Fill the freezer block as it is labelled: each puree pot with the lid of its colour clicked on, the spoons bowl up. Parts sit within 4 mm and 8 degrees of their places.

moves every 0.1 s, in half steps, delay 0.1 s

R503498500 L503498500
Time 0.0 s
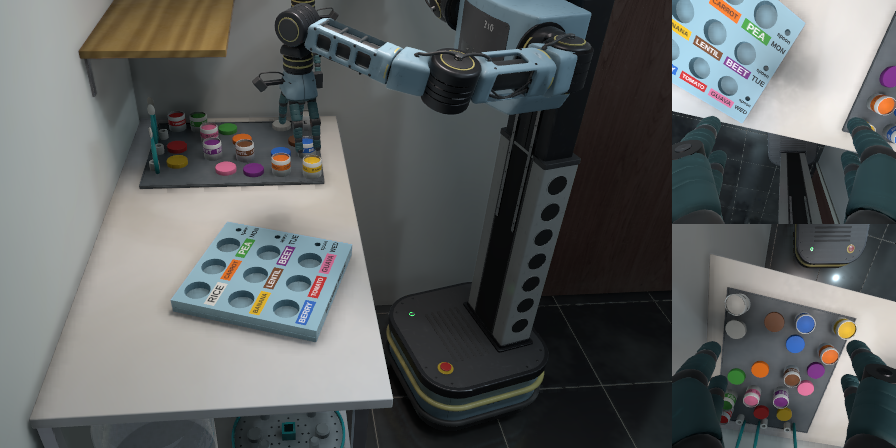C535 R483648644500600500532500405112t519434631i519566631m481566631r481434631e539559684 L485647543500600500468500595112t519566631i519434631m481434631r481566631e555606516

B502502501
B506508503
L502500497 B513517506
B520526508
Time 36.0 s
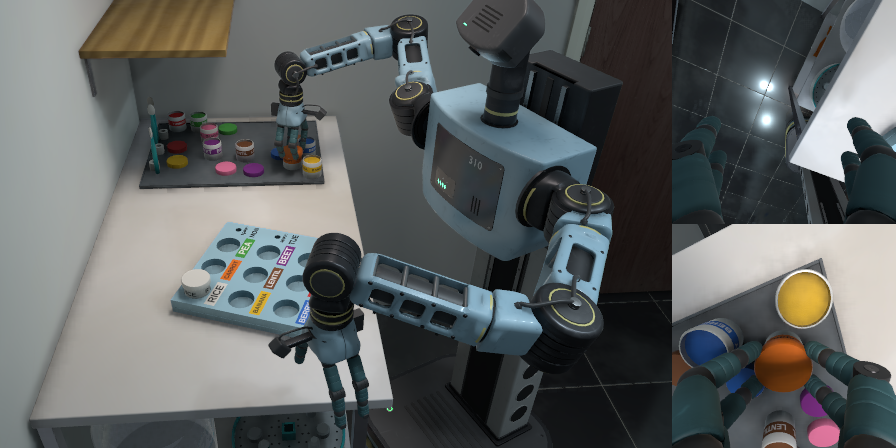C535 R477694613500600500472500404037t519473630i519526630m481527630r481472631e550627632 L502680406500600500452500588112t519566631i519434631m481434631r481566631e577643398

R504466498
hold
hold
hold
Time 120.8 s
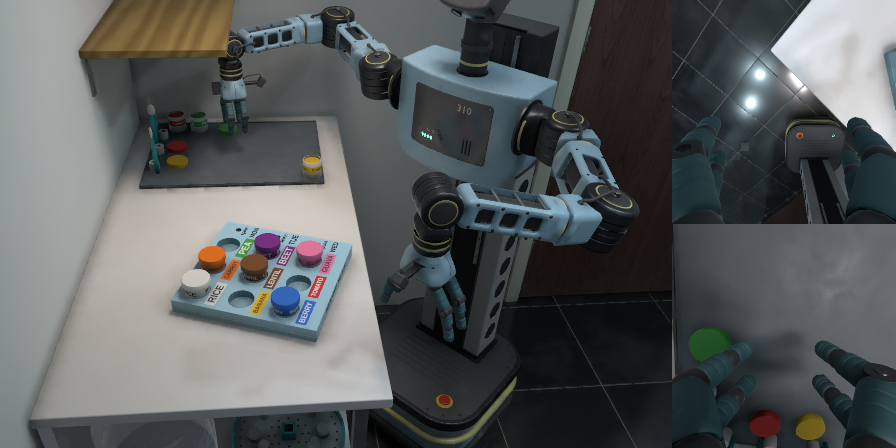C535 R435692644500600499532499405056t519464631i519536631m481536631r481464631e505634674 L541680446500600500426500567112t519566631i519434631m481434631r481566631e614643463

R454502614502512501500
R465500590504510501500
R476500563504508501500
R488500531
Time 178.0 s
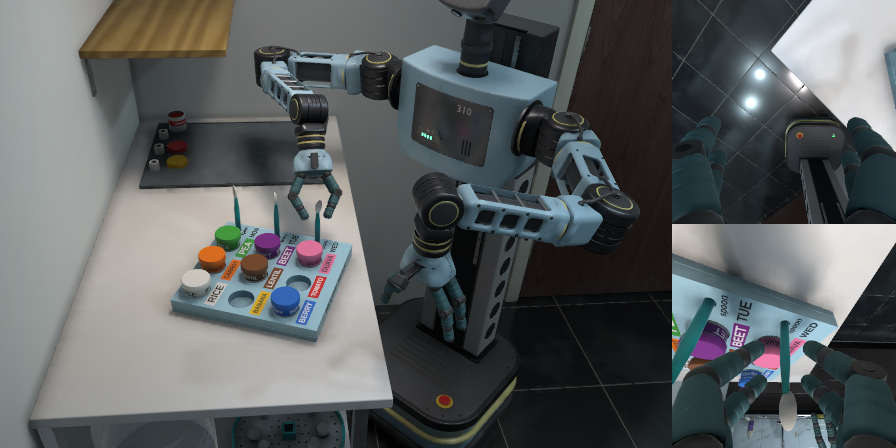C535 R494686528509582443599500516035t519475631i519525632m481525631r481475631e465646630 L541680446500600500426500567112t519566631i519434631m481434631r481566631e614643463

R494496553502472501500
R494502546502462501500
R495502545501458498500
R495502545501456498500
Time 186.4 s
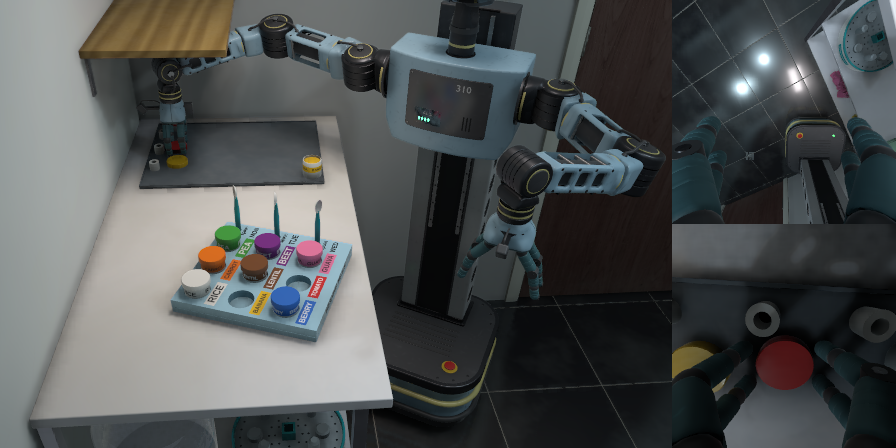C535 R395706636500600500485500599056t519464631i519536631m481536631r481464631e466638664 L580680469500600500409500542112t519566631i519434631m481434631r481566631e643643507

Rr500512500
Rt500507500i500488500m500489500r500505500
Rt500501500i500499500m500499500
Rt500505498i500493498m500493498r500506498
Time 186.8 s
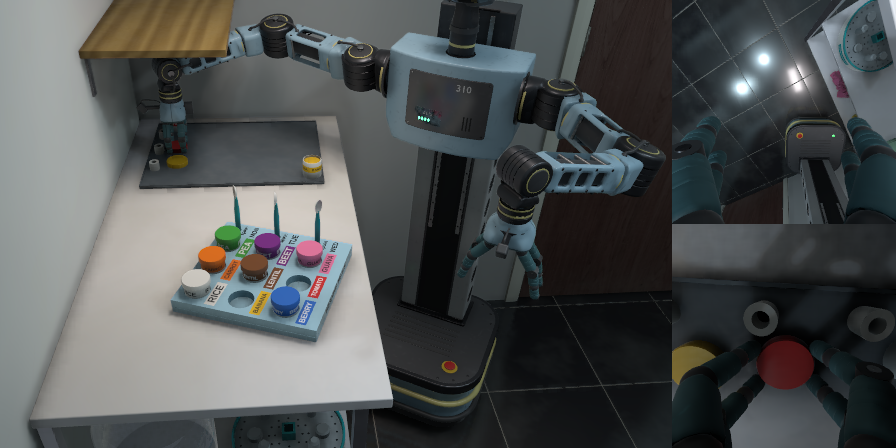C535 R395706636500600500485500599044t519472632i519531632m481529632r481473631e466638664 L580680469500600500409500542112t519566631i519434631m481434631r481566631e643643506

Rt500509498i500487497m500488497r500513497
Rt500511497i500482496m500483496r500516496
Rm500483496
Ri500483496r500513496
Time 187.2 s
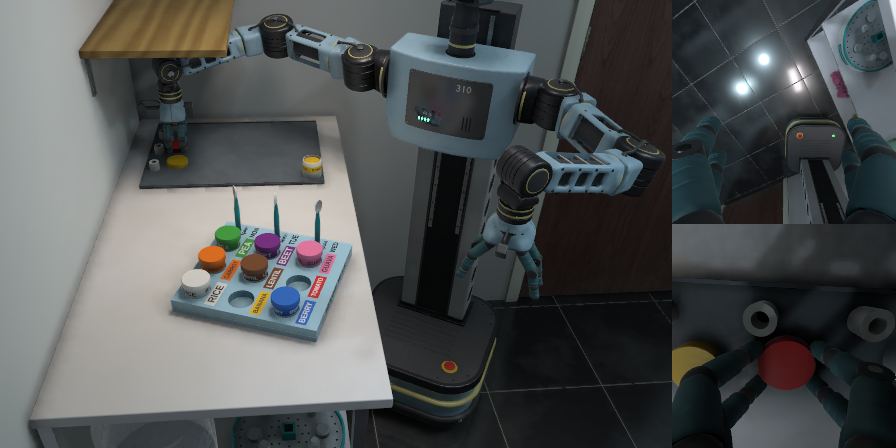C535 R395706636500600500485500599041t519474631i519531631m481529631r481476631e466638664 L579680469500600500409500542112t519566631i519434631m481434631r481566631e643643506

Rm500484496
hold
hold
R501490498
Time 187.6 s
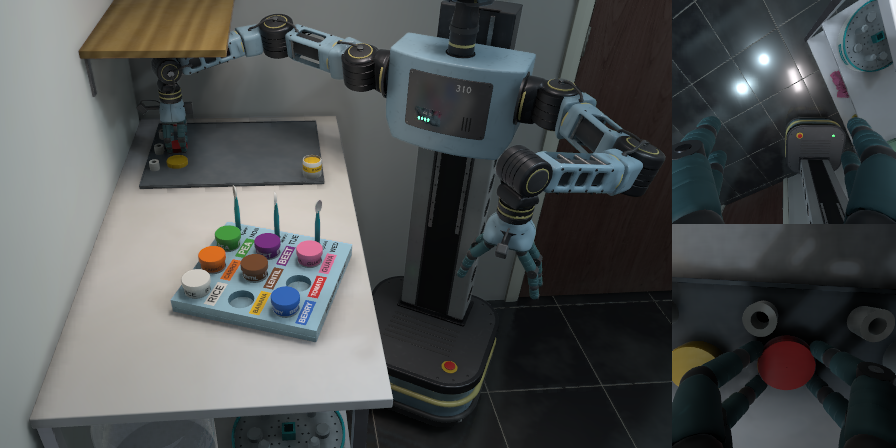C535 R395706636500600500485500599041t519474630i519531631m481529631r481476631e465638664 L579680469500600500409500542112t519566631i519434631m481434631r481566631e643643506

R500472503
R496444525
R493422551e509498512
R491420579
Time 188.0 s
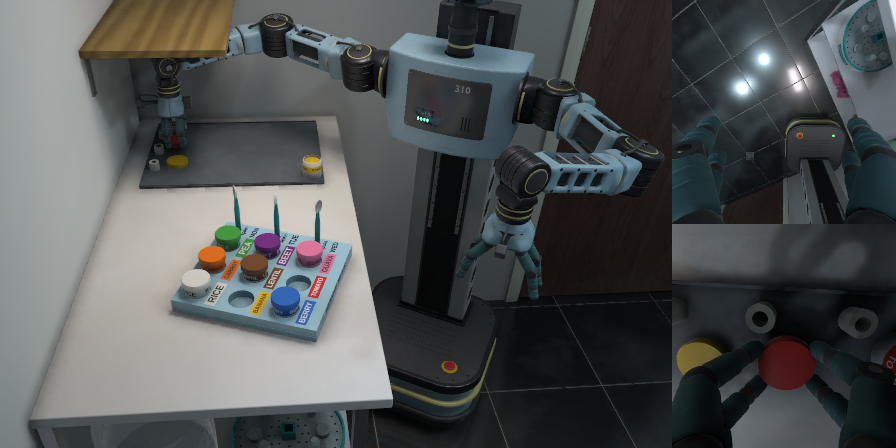C535 R395701638500600500485500599040t519474630i519531631m481529631r481476631e466638665 L579680468500600500409500542112t519566631i519434631m481434631r481566631e643643507

R485434600
R481458615
R480480616
R485494597
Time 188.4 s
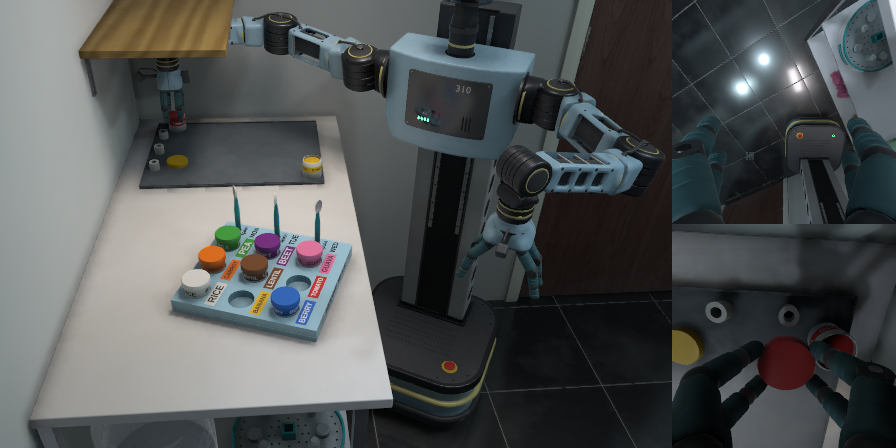C535 R392691655501600499485501599040t519474630i519531631m481529631r481476631e467637666 L579680469500600500409500542112t519566631i519434631m481434631r481566631e643643507

R490498571
R495498539
hold
Rt499508498i500483496m500483496
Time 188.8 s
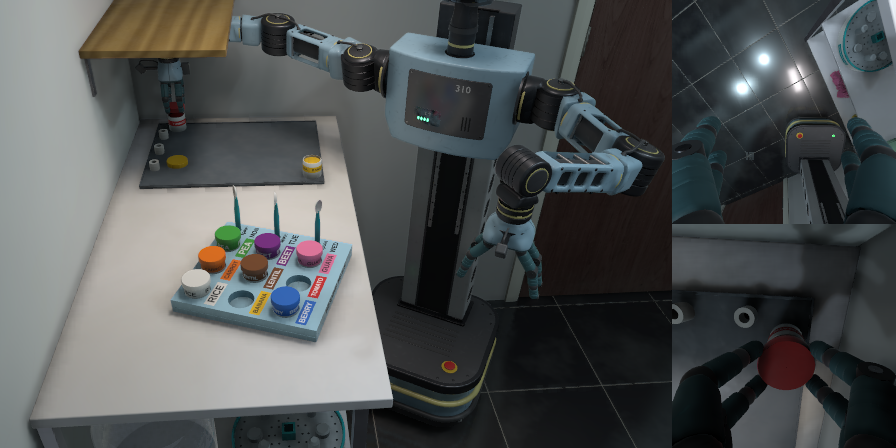C535 R390690666501600499485501599040t519474630i519531631m481529631r481476631e466637665 L579680469500600500409500542112t519566631i519434631m481434631r481566631e643643507

hold
hold
R503508500502500501500t500512497i500478494m500479494r500518494
R504518498503498502500t500513497i500477494m500478493r500520494
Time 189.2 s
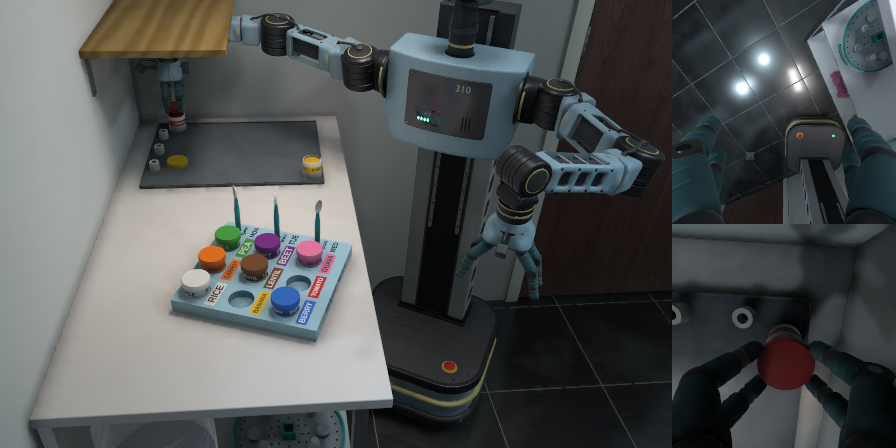C535 R389691666500600499485501599040t519474630i519530631m481528631r481475631e466637664 L579680469500600500409500542112t519566631i519434631m481434631r481566631e643643507

R505524497m500478493
R504524498
R503524500
R503522500
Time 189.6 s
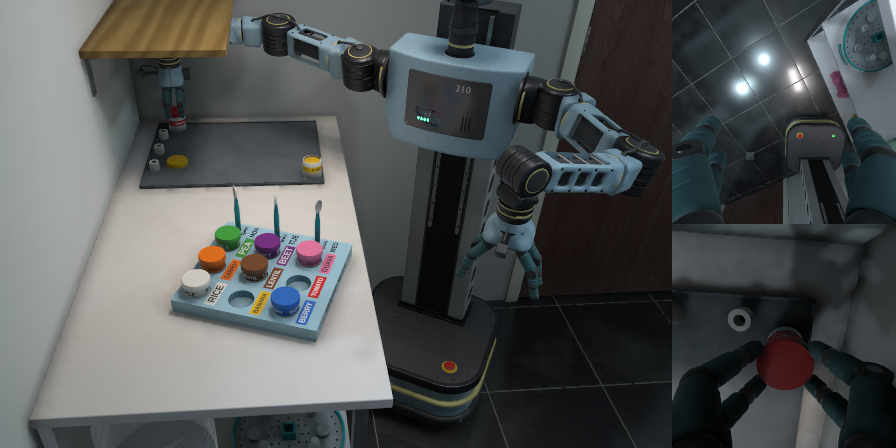C535 R390695666500600501484499599040t519474631i519529631m481528631r481475631e467637665 L579680469500600500409500542112t519566631i519434631m481434631r481566631e643643507

R502520501
R503518500
R502522501
R500526500
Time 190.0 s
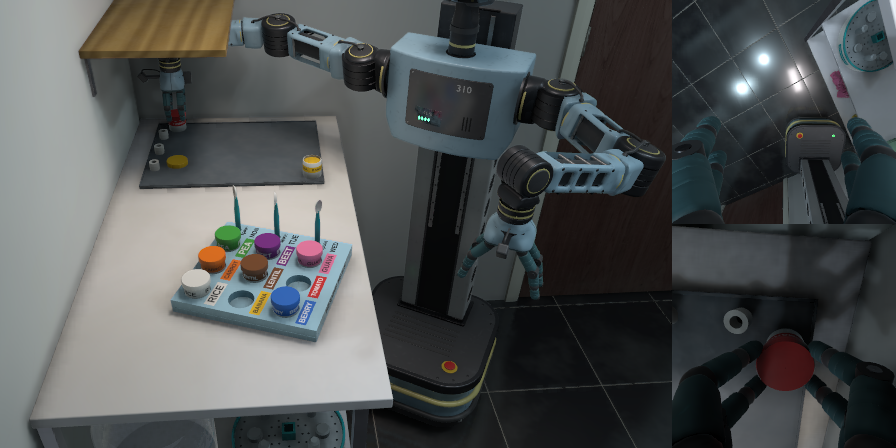C535 R390697666499600501484499599040t519474631i519530631m481527630r481475631e466638665 L580680468500600500409500542112t519566631i519434631m481434631r481566631e643643507

R500526500
R500522500
R499514502500500497500
R499502502
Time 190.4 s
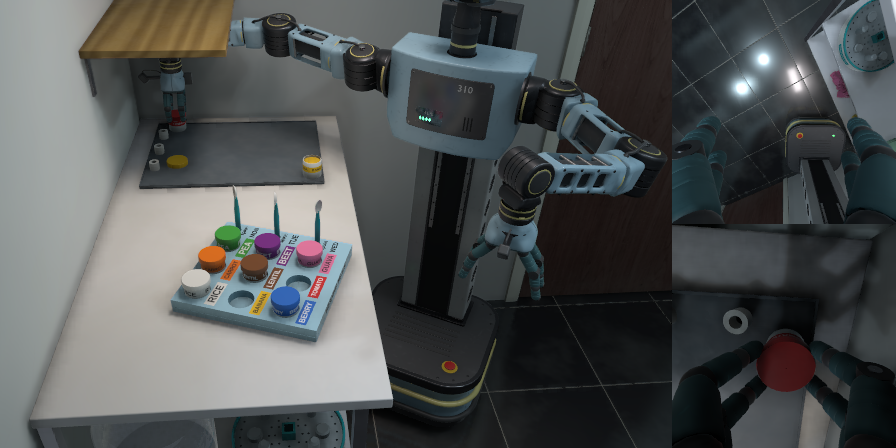C535 R390697666498600501484499599040t519474630i519530631m481528630r481476630e466638665 L580680468500600500409500542112t519566631i519434631m481434631r481566631e643643506

R499484502
R500466500
R502458501e500496500
R506458499t499514496i500479494m500479494r500521493e502500501
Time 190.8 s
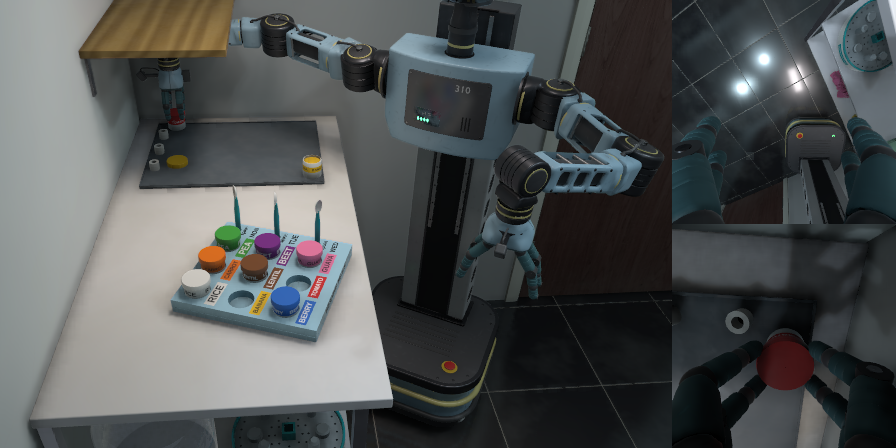C535 R389695666500600501484499599040t519474631i519529631m481527630r481475631e466638665 L579680469500600500409500542112t519566631i519434631m481434631r481566631e643643506

hold
R504486501
hold
hold
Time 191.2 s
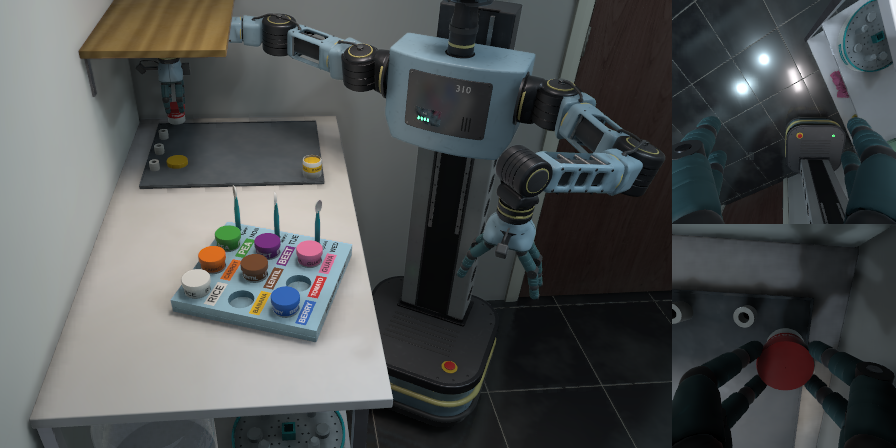C535 R390691666500600501485499599040t519474631i519530631m481528630r481475631e467638665 L579680469500600500409500542112t519566631i519434631m481434631r481566631e643643507

hold
hold
R510498487
R521500470500498500500
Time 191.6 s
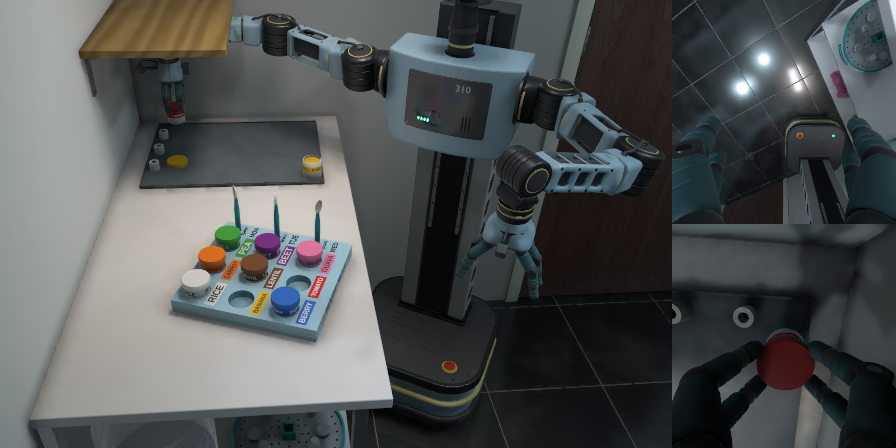C535 R390690666500600501485499599040t519474631i519530631m481528630r481475631e467638665 L579680469500600500409500542112t519566631i519434631m481434631r481566631e643643507

R538500441500496500500
R554500415500494500500
R567502395499494502500
R574502386498492499500
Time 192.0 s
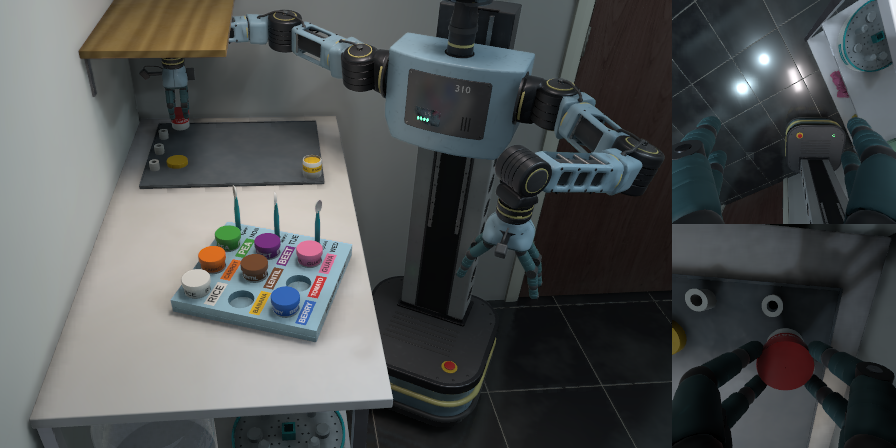C535 R396691655499600501482499598040t519474631i519530631m481528630r481475631e470636670 L579680469500600500409500542112t519566631i519434631m481434631r481566631e643643507

R578500381498492499500
R580498382498492499500e511502511
R583498385498492499500
R588498388498492499500
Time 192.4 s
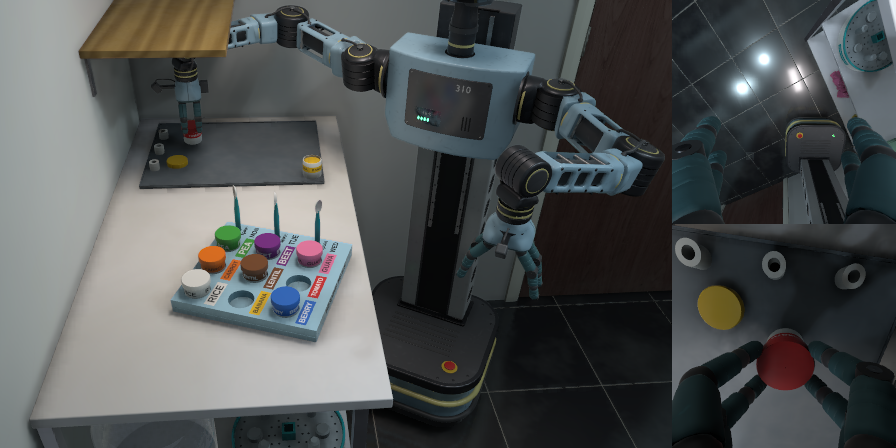C535 R409691635499600502478498597040t519474631i519530631m481528630r481475631e475635674 L579680469500600500409500542112t519566631i519434631m481434631r481566631e643643507

R595498392497492498500
R600498395497492498500
R605498402498492499500e495502496
R607498406498490499500e491504493
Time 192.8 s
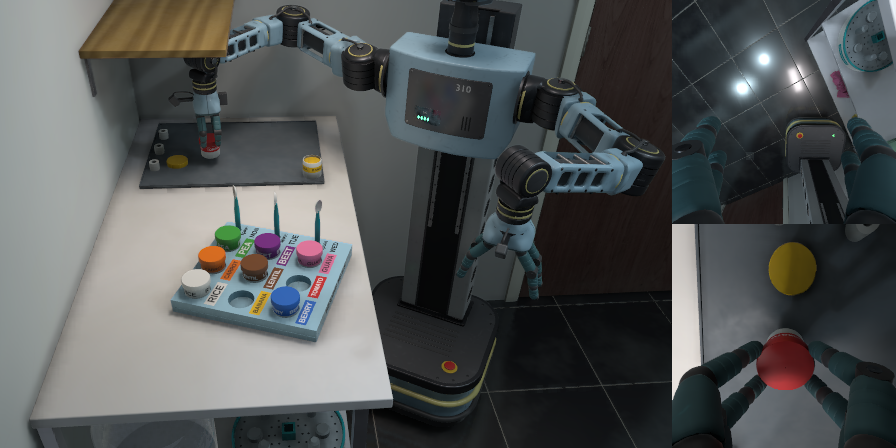C535 R424691617499600501473499596040t519474631i519530631m481528630r481475631e475634674 L579680469500600500409500542112t519566631i519434631m481434631r481566631e643642507

R610498408498490499500e482506484
R612498410498492499500e474510477
R613498411498492499500
R612496410498492499500
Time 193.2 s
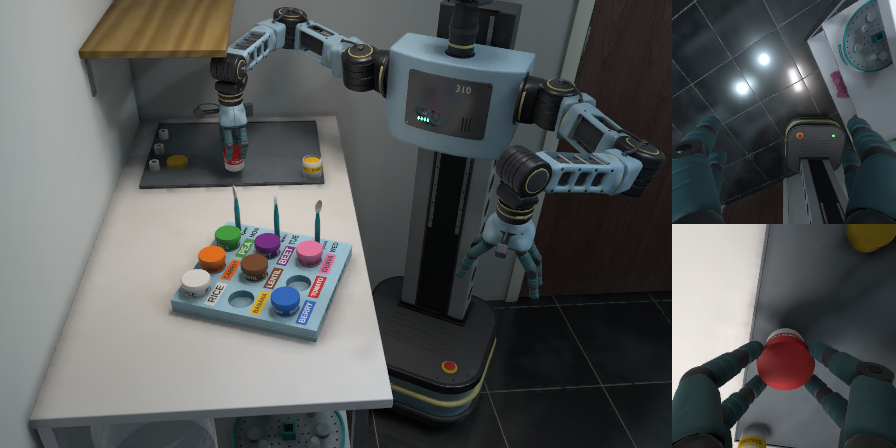C535 R443691601499600501468499595040t519474631i519530631m481528630r481475631e473635672 L579680469500600500409500542112t519566631i519434631m481434631r481566631e643643507

R612496410500490497500
R610494408500490497500
R610496405498490499500
R608498404498492499500
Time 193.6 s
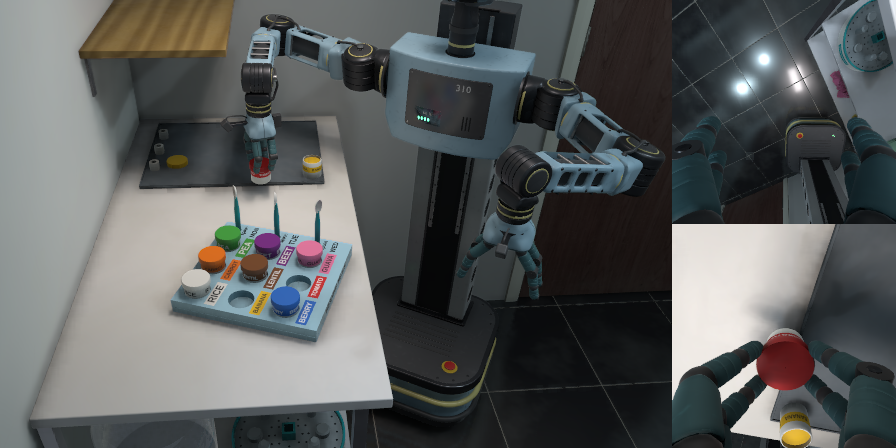C535 R461691585499600501463498593040t519474631i519530631m481528630r481475631e465637663 L579680469500600500409500542112t519566631i519434631m481434631r481566631e643642507

R606500403498492499500
R605502402497490498500
R603502401497490498500
R602502399498490499500e476534339
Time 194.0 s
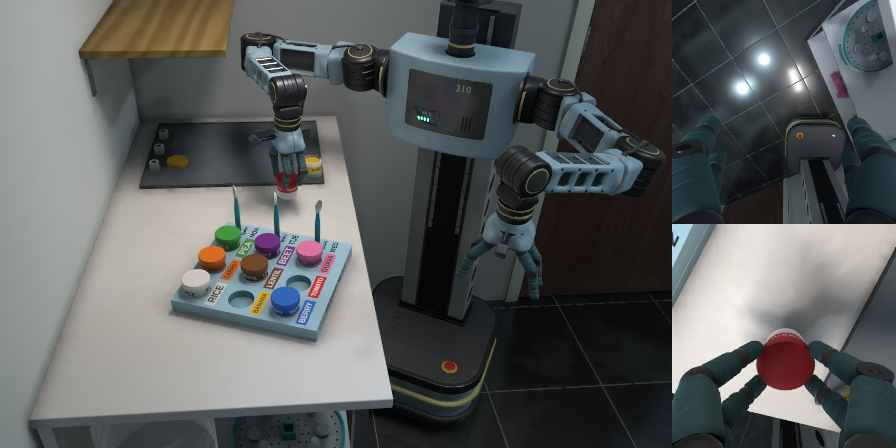C535 R479691569499600501458499591040t519474631i519530631m481528630r481475631e455642643 L579680468500600500409500542112t519566631i519434631m481434631r481566631e643642507

R601500396498490499500
R598500394498490499500
R594496393498490499500
R591492391498492499500
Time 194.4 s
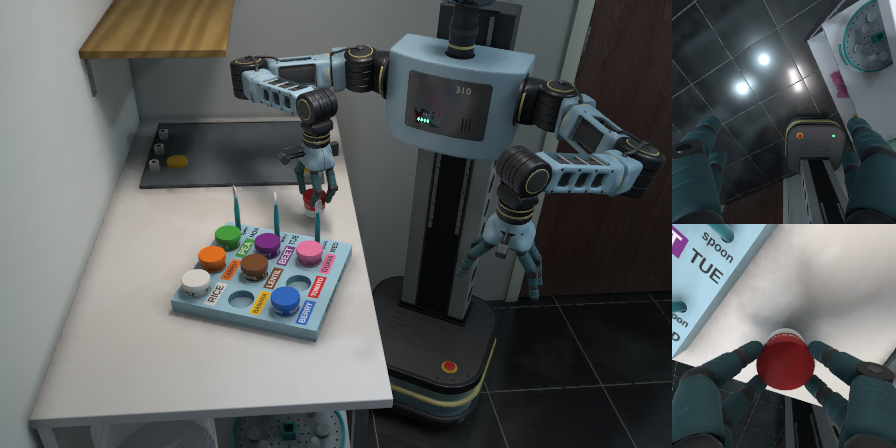C535 R496692551500600501453499588040t519474631i519530631m481528630r481475631e452648616 L579680468500600500409500542112t519566631i519434631m481434631r481566631e643643507

R583480387498490499500
R576468387497490500500
R564458383497490500500e564468383
R550452384497490500500e565452398
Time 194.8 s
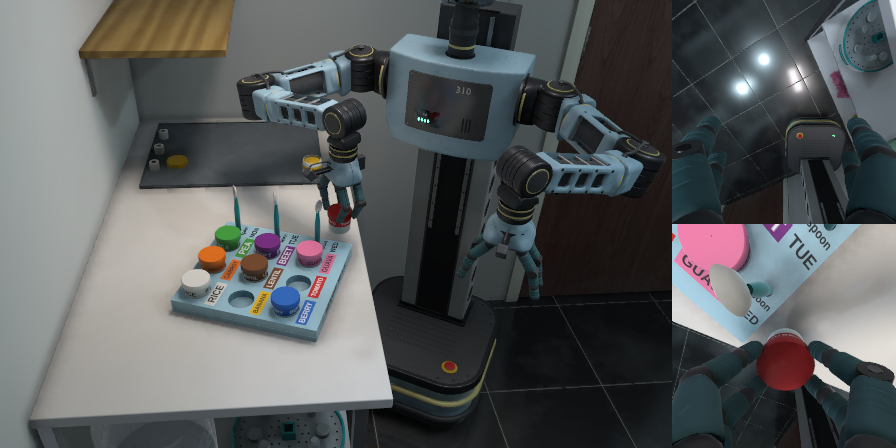C535 R509689532500600501448499585040t519474631i519530631m481528630r481475631e460649591 L579680468500600500409500542112t519566631i519434631m481434631r481566631e643643507

R528456387497488500500
R506464395497488500500
R479478400497488500500
R456490404496488499500
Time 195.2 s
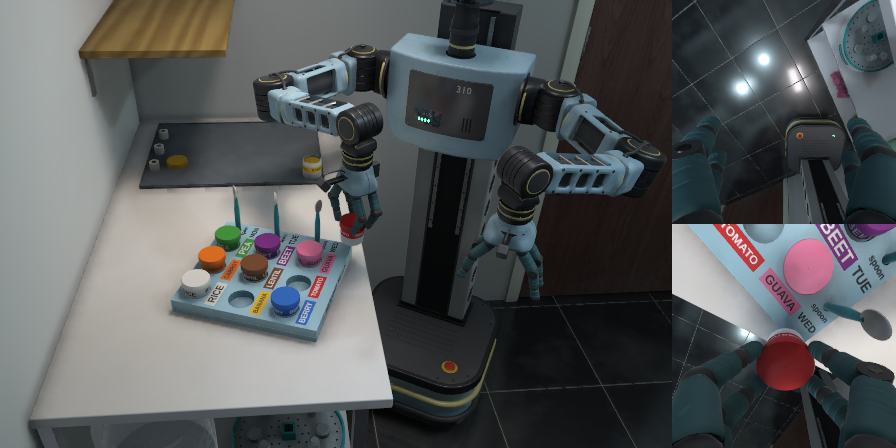C535 R514682513499600501442498582040t519474631i519530631m481528630r481475631e471642575 L580680468500600500409500542112t519566631i519434631m481434631r481566631e644643507

R430506407497486500500
R408516413497486500500
R394526425497486500500
R393532439497486500500
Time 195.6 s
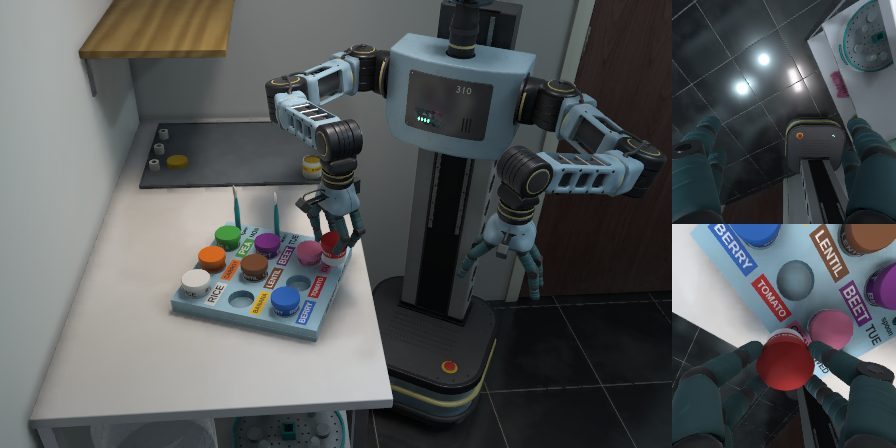C535 R503683497500600501436499577040t519474631i519530631m481528630r481475631e478640569 L580680468500600500409500542112t519566631i519434631m481434631r481566631e644643507

R411528458497488500500
R436520475
R461510488
hold
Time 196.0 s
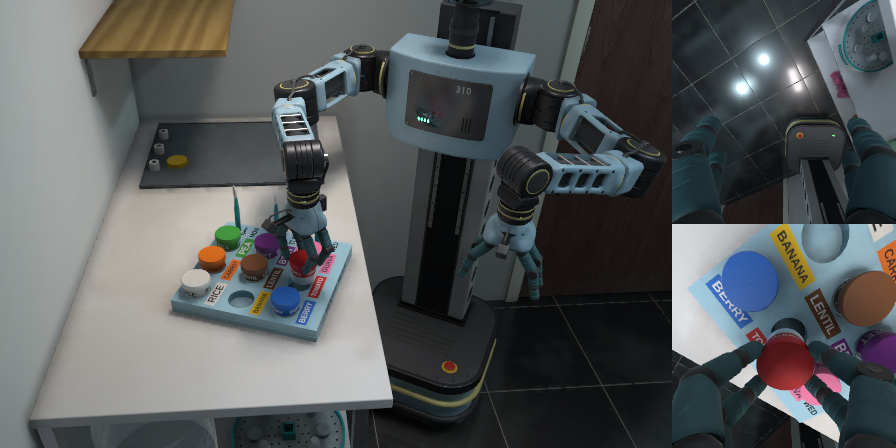C535 R489688489501600501431500573040t519474631i519530631m481528630r481475631e483641565 L580680468500600500409500542112t519566631i519434631m481434631r481566631e644643507

hold
hold
R499498504499500502500
hold
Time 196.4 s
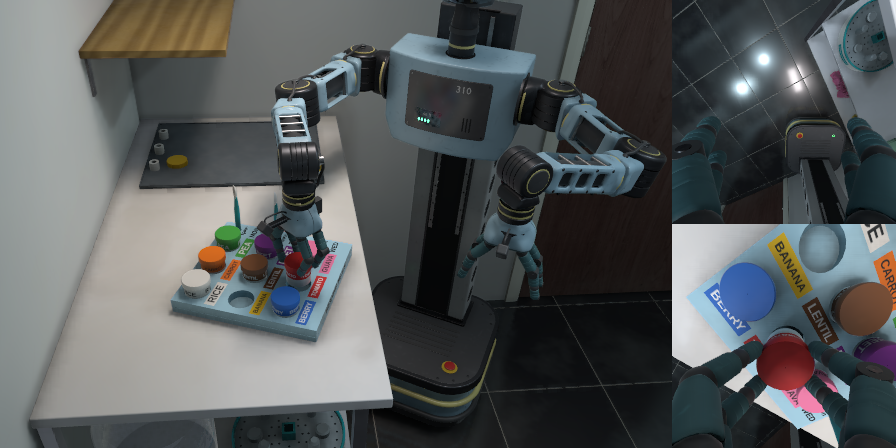C535 R487688488500600500431500573040t519474631i519530631m481528630r481475631e484641565 L580680468500600500409500542112t519566631i519434631m481434631r481566631e644643507

hold
hold
R501506506498498499500
R501516508
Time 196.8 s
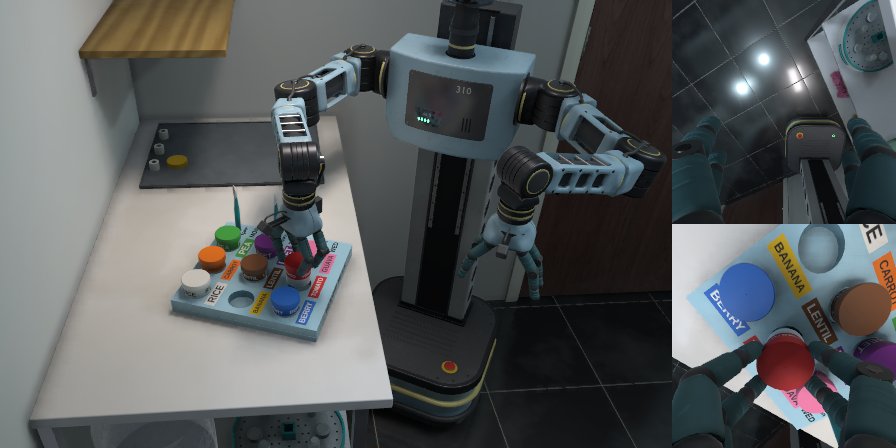C535 R487688488499600500431500573040t519474631i519530631m481528630r481475631e483641565 L580680468500600500409500542112t519566631i519434631m481434631r481566631e644643507

R501524508
R499528507t500514496i499479494m499479494r499522492
R499528504
R500524503
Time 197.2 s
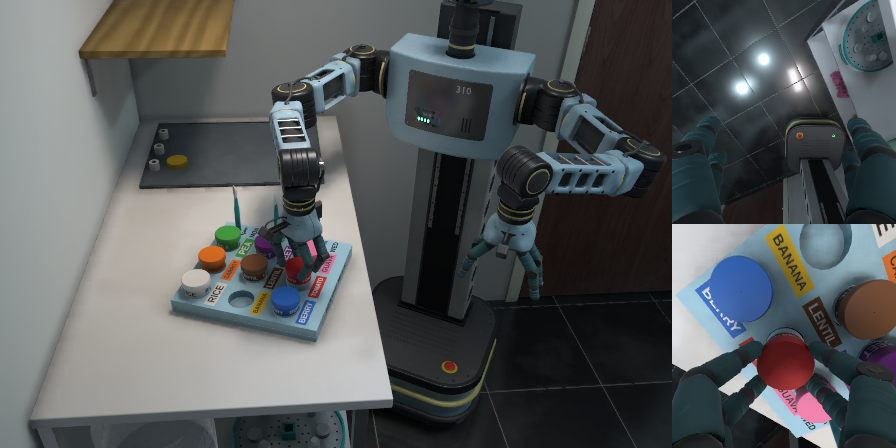C535 R487693489500600500431500572040t519474630i519530631m481528630r481475631e482643566 L580680468500600500409500542112t519566631i519434631m481434631r481566631e644643507

R500516503
hold
hold
hold
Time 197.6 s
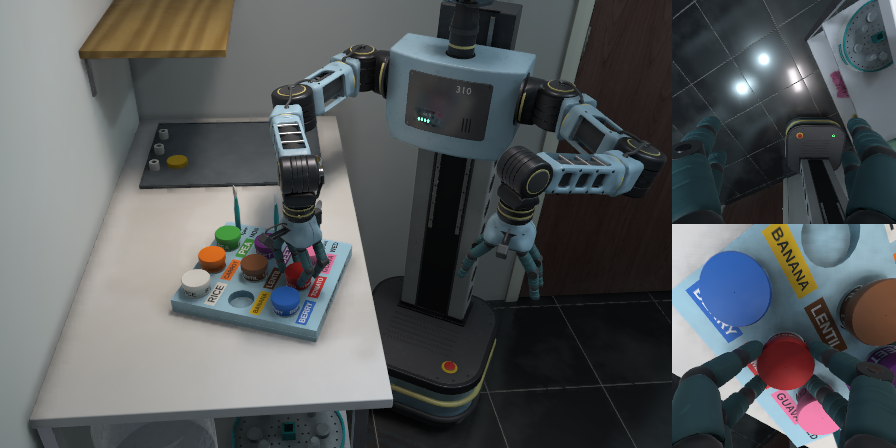C535 R487695489500600500431500572039t520474630i519530631m481528630r481475631e482644566 L580680468500600500409500542112t519566631i519434631m481434631r481566631e644643507

hold
hold
R499498504
R498498506
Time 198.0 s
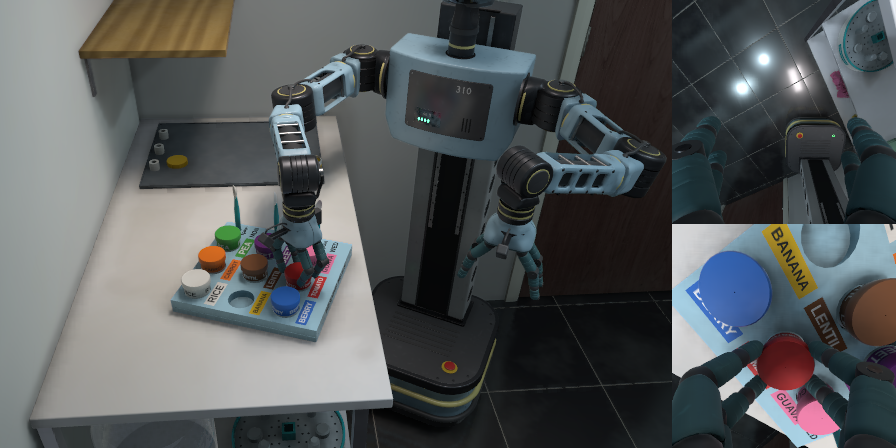C535 R487695489500600500431500572039t520474630i519530631m481528630r481475631e482644566 L580680468500600500409500542112t519566631i519434631m481434631r481566631e644643507

hold
hold
hold
hold
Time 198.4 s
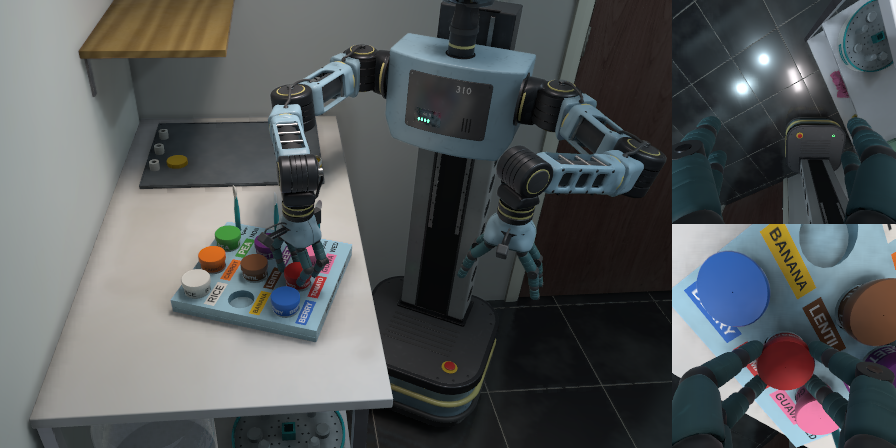C535 R487695489500600500431500572039t520474630i519530631m481528630r481475631e481644566 L580680468500600500409500542112t519566631i519434631m481434631r481566631e644643507

Rt500507499i500489498m500489498r500511497
Rt500499500i500501500m500501500r500501500
Rt500498500i500502500m500502500r500498500
R499500504t500496500i500504500m500504500r500496500
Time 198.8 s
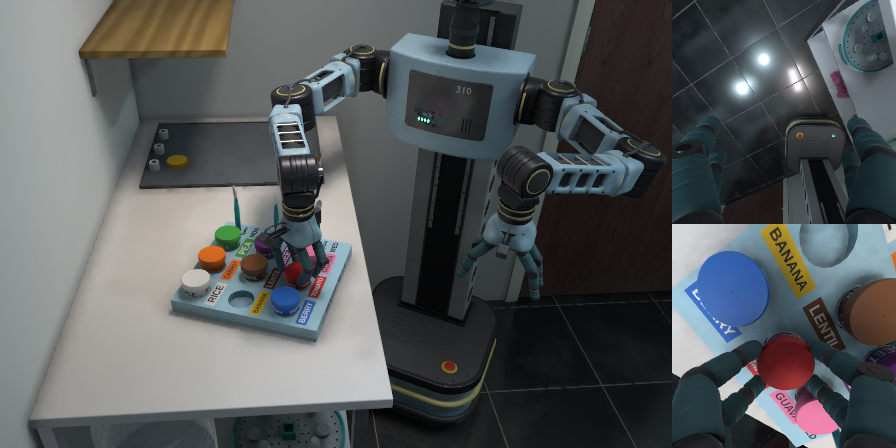C535 R487695489500600500431500572043t520473631i519531631m481529631r481474631e481644566 L580680468500600500409500542112t519566631i519434631m481434631r481566631e644643507

Rt500492500i500507500m500507500r500490500
Rt499491500i500507500m500508500r500489500
Rt499494500i500502500m500504500r500492500
Rt499498500r500497500
